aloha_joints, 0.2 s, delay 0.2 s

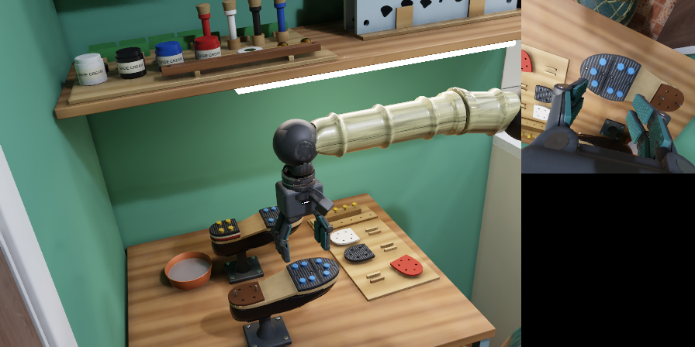R joints 119 9 90 98 -61 -90 -95, 566 210 195, 1 1 -100, -6 100 1, 75. Torso joints 401. Base. Camera -200 464 792, 86 -20 -46, -28 -96 -10
[2.081, 0.163, 1.572, 1.711, -1.067, -1.577, -1.652, 0.67, 0.401, 0.000, 0.000, 0.000]

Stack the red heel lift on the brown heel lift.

[2.052, 0.348, 1.562, 1.853, -1.096, -1.595, -1.760, 0.67, 0.400, 0.000, 0.000, 0.000]
